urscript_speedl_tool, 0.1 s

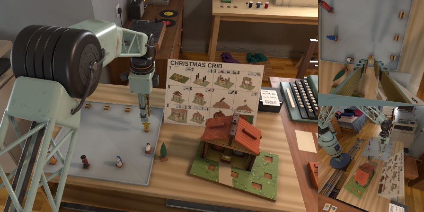R -75 779 809, 0 100 0, 15 0 99, 24. Base. Camera 888, -1 67 74, 100 2 0

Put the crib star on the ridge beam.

speedl(in_tool([0.000, -0.001, 0.101, -0.04, -0.02, 0.00]), a=5)
rq_move(220)
set_base([0.000, 0.000, 0.00])
